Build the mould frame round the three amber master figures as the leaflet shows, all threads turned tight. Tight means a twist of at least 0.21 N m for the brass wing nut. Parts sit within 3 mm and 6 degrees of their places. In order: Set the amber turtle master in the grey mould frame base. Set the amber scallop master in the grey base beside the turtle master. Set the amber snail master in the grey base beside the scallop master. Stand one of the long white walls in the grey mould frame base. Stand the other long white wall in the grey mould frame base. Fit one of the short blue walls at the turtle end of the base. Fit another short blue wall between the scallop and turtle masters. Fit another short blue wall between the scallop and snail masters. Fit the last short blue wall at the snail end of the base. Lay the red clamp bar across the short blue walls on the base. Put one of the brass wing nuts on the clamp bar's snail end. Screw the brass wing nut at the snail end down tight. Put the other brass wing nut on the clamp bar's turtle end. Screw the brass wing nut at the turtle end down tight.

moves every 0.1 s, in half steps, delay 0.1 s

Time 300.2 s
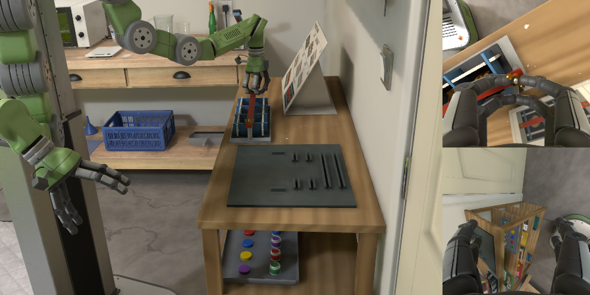C525 R424621462560580498420560499126t518426647i518574647m482574647r482426647e374607530 L522638677500600500565500576009t518512630i518486630m482495630r482506630e459581634

L482496494500610500500
L481496495500610500500
L482496501500610500500
L482496504500610500500
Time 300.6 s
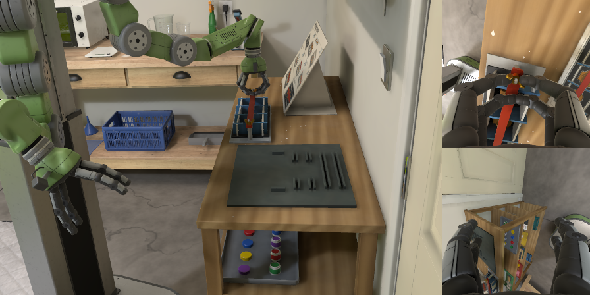C525 R424621462560580498420560499126t518426647i518574647m482574647r482426647e374607530 L519638676500600500600500502009t518511630i518486630m482495630r482506630e456580632

L482496507500612500500
L484496511500612500500
L487496513500612500500
L491496515501608498500
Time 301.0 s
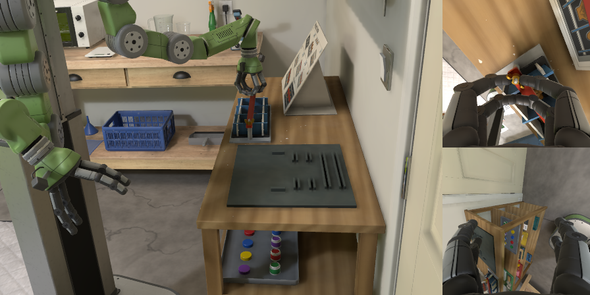C525 R424621462560580498420560499126t518426647i518574647m482574647r482426647e374607530 L516638677500600500568500427009t518511630i518486630m482495630r482506630e453578632

L495496514501596498500
L497496513500578500500
L500496510500554500500
Re500502500 L501496506500532500500e502470504
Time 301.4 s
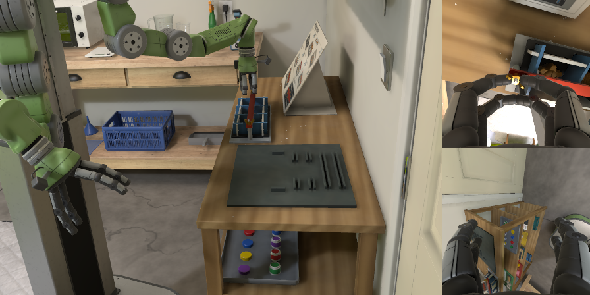C525 R424621462560580498420560499126t518426647i518574647m482574647r482426647e374607530 L514638680500600500503500400009t518511630i518486630m482495630r482506630e453576633

L500496503500516500500e503466502
Re501504498
Le500494500
hold
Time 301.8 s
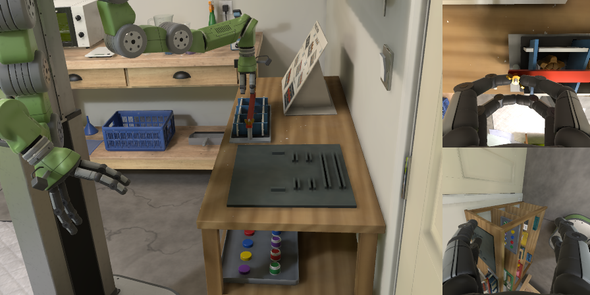C525 R424621462560580498420560499126t518426647i518574647m482574647r482426647e374607530 L514638680500600500487500401009t518511630i518486630m482495630r482506630e453571633

hold
hold
L498498499500500500500
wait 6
Lm500514490r500486490
